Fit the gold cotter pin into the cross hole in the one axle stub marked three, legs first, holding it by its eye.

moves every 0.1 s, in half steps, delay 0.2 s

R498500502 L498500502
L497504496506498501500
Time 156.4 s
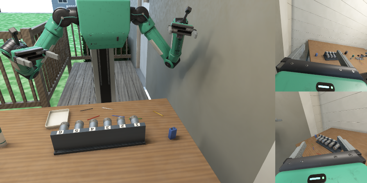C528 R408557419586508450450497413110e328606515 L552536465486507401402488513110e567604577

L494512489515496501500
R500500502 L492518481523494503500
L489524474529494504500
L488528470534492505500
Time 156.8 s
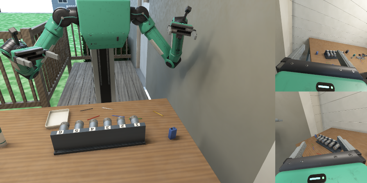C528 R408557419586508450450497413110e328606515 L551538462489517402401486509110e569602572

L486528470536490505500
L486528472536490505500
L486528472536490505500
L486530470536490505500
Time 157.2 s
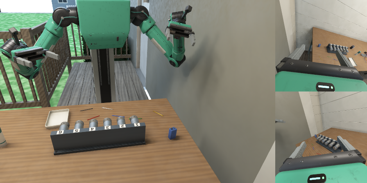C528 R408557419586508450450497413110e328606515 L548544455494542409402481498110e573594558

L485532468536490505500e491472428
L483534467534488505500e486474429
L481534465534488505500e500460441
L480536461534488505500e514444450
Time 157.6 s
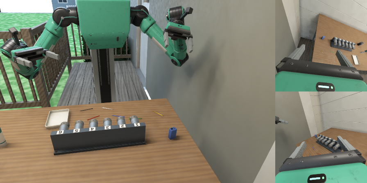C528 R408557419586508450450497413110e328606515 L545551447500564423403480484110e572588542

L481540459532486508460e515440454
L481546457531484510460e507446456
L476550454531484510460e498448451
L476554454531484510460e492454453
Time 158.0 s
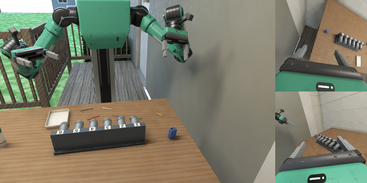C528 R408557419586508450450497413110e327606515 L540561437503581442407481468076e574576532

L476560452529482512462e473474448
L476566454528482515500
L475570456528484515500
L476572464528484515500e465488458
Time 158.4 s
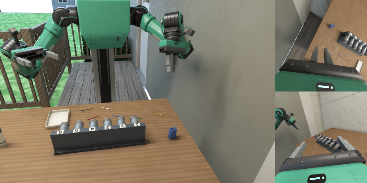C528 R408557419586508450450497413110e327605515 L535574427502593462414482451020e569569520

L479572469528484515500e470486463
L483572477528484515500
L484574481529486514500
L485574489529488514500
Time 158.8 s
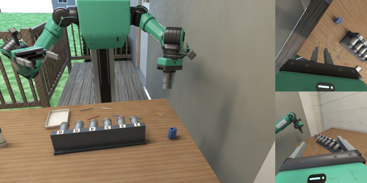C528 R408557419586508450450497413110e327606515 L531590419495599484423486438020e560568512

L489572494529488514500
L491564498529488512500
L494554501524492509500
L496544503520494506500
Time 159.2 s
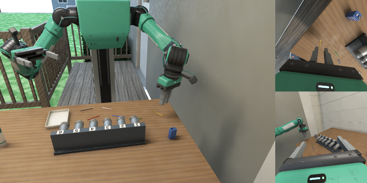C528 R408557419586508450450497413110e327606515 L528606417485599506431494428020e550568504

L499532504515496505500
L499520504509498502500
hold
hold
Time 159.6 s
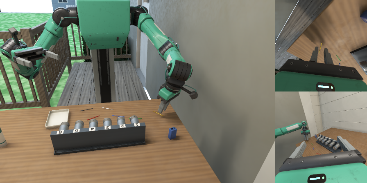C528 R408557419586508450450497413110e327606515 L528613417481596518433500425020e544566501

hold
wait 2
L501500504
hold
hold
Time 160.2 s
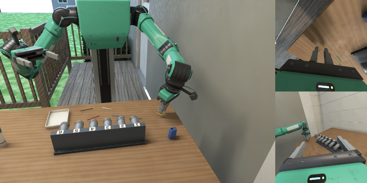C528 R408557419586508450450497413110e327606515 L528613417481597518433500425020e545566501

L500502502
L500512502
L502524502
L502524502
L500516500
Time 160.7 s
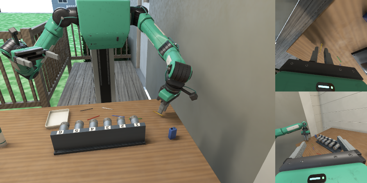C528 R408557419586508450450497413110e327606515 L528615417481597518433500426020e544567501

L500510502
L500506502
hold
hold
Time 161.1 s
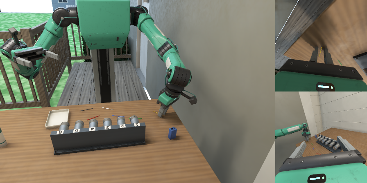C528 R408557419586507450450497413110e327606515 L528618417481597518433500426020e543567501

L500504502500502500480
hold
L500502500498500500500
hold
hold
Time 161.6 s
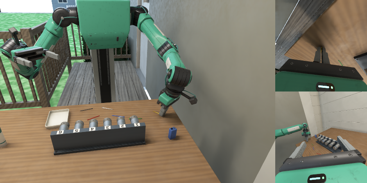C528 R408557419586508450450497413110e327606515 L529618417481597518433501426005e543567501

hold
L498486502
L498468502498502500500
L496448499488508500500
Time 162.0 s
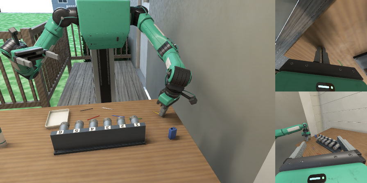C528 R408557419586508450450497413110e327606515 L528617417481597517433500426005e544567501

L489438496478516500500e524508520
L483440495471520500500e527510521
L478446492469522498500e524508520
L475450487469522498500
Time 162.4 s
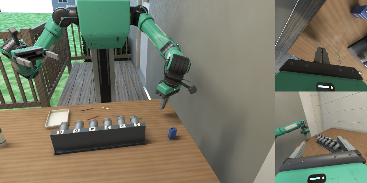C528 R408557419586508450450497413110e327605515 L526605416483598505425490434005e549568504

L470456484469520500500
L468460482469520498500
L464464483469520496500
L460468482469520498500
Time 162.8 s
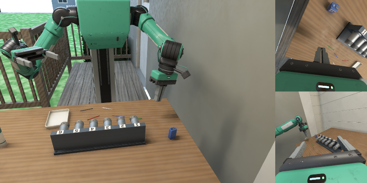C528 R408557419586508450450497413110e328605516 L519595412483597484416478451005e553569507

L457472478469520498500
L456476476467520497500
L456480476467518497500
L456482476467518497500
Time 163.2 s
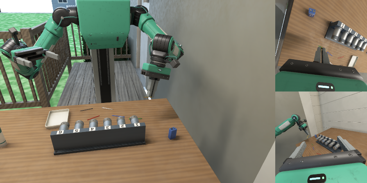C528 R408557419586508450450497413110e328605516 L510589407481592465409470472005e553571508

L454486475467518497500
L452488475466518495500
L452490475466518495500
L454494475466516495500
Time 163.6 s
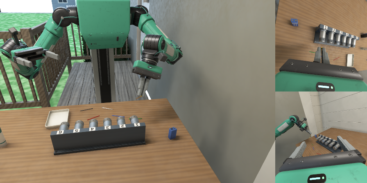C528 R408557419586508450450497413110e328605516 L499585402478581446405469493005e552574509

L454496475466516495500
L456498476466516495500
L458498476466516495500
L458500476466514495500
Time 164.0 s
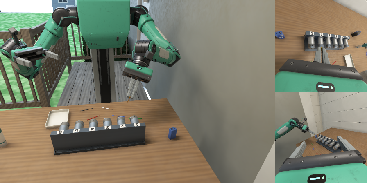C528 R408557419586508450450497413110e328605515 L489584396472566430404474513005e549578510

L459502478466514495500
L461506479464514493500
L465506479464512493500
L467510480466512493500
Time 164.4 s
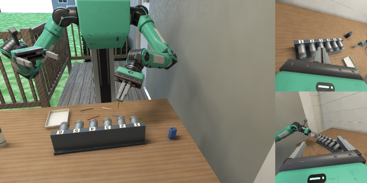C528 R408557419586508450450497413110e328605515 L479584390466548419406484530005e545583511

L470510482466512493500
L477508486472510493500
L484506493481506496500
L493502497489502498500
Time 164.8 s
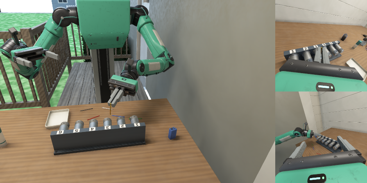C528 R408557419586508450450497413110e328605515 L472586386461530413409497541005e541587513

hold
hold
hold
L496502503499500496500
L493506504498500492500
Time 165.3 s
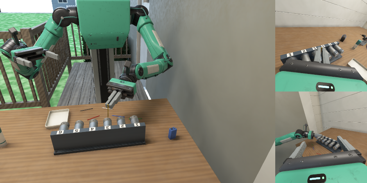C528 R408557419586508450450497413110e328605515 L471587386460526412409500542005e540588513

L493506504500500492500
L496506503501500494500
L498506502
L500506502500500498500
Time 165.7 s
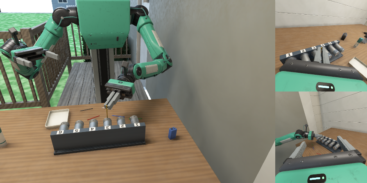C528 R408557419586508450450497413110e328605516 L470588386461528412409505542005e539588512

L500506502
L501506504
L501506504
L502504502
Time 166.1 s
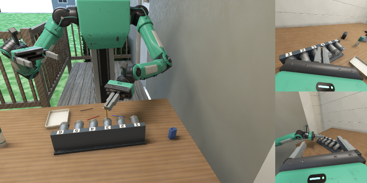C528 R408557419586508450450497413110e328605516 L470589386462528412409506542005e539589513

L502504502
L500502502
hold
hold
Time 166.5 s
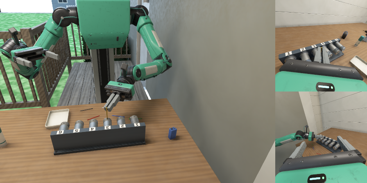C528 R408557419586508450450497413110e328605516 L470590386461528412409506542004e539589513

L500500502500500500506
L500506502
L500512502
L500518502
L501522504504500499500
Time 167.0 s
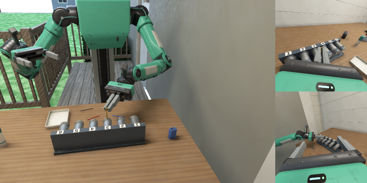C528 R408557419586508450450497413110e328605516 L470591386462528412409506542005e539590513

L501516504517500492500
L501510504528500486500
L499508504534498485500
L499508506536498485500
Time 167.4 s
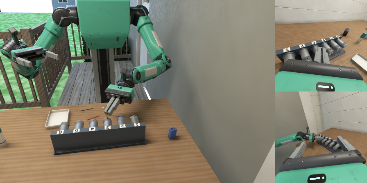C528 R408557419586508450450497413110e328605516 L470595386463537415409506542005e539586510

L499506506536500485500
L499506504536500485500
L497508505536498485500
L497506505534498485506
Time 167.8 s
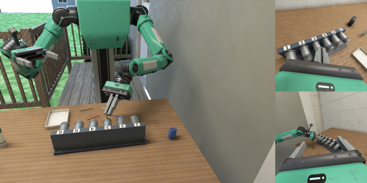C528 R408557419586508450450497413110e328605516 L470597386470562427409506542005e537575502

L497508507534500485500
L495510507536500487500
L495510505536500487500
L493510506534500485506
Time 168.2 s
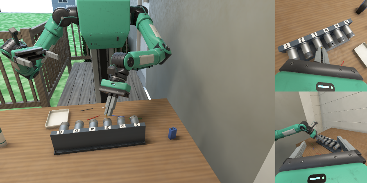C528 R408557419586508450450497413110e328605516 L471598387481582446409506542003e529565494

L493510506524500489500
L491512506515500495500
L493514504508500498500
R500500502 L491512504
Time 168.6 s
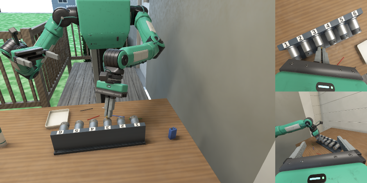C528 R408557419586508450450497413110e328605516 L472600387490593464409506541003e519557489

hold
hold
hold
L495504505
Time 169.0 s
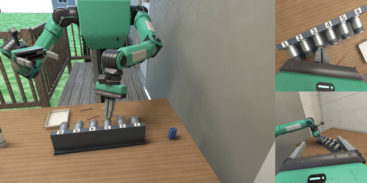C528 R408557419586508450450497413110e328605516 L472601387491594466409507541003e518556489

L499500504500502502519
hold
L499500504
R501498504
L504498501
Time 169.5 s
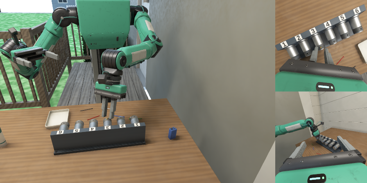C528 R407557419586507450450497413110e327605516 L471601387491594466409506542022e518556489

L501486504
L502468508
L505438515500502500500
L508412519
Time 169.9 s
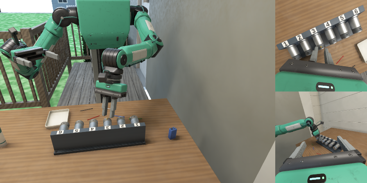C528 R407557419587508450450497413110e327605515 L471597388490594466409506542022e520555489

L506398521
L504402522
L506420517
R502502502 L504444511
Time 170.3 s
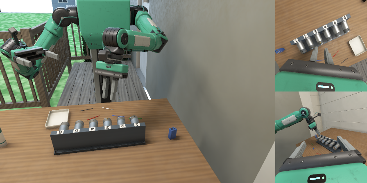C528 R407557419586507450450497413110e327605516 L473577392490594466409506542022e525547488

L501472506
L501492504
hold
hold
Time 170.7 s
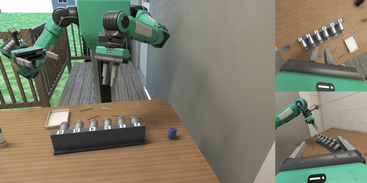C528 R408557419586508450450497413110e328605516 L473569393490594466409506542022e526543487

hold
hold
hold
hold
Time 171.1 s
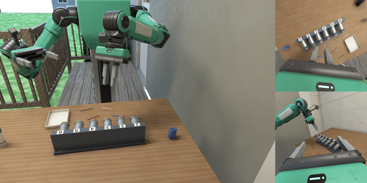C528 R408557419586507450450497413110e328605516 L473569393490594467409506542022e526543487

hold
hold
hold
hold
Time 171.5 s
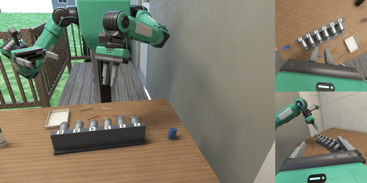C528 R408557419586508450450497413110e328605516 L473569393490594467409506542022e526543487

done
